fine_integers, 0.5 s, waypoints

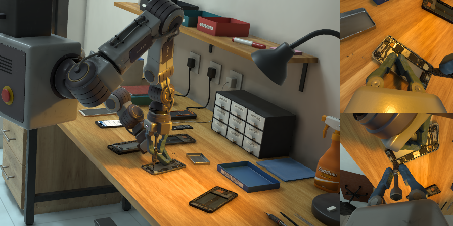R 352 -189 74, 0 0 -100, 94 -33 0, 12. L 422 -180 15, 21 -74 -64, -96 -27 0, 0. Base. Camera -850 -1219 688, 74 61 -30, 66 -75 11
35241,-18911,7432,25643,18140,9,1246,42150,-18025,1463,19517,-14865,9190,0,0,0,0

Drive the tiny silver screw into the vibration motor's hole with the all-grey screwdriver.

34874,-18808,7416,8948,30126,-12,2,41996,-17956,1063,19569,-14897,9112,0,-9,-26,-4
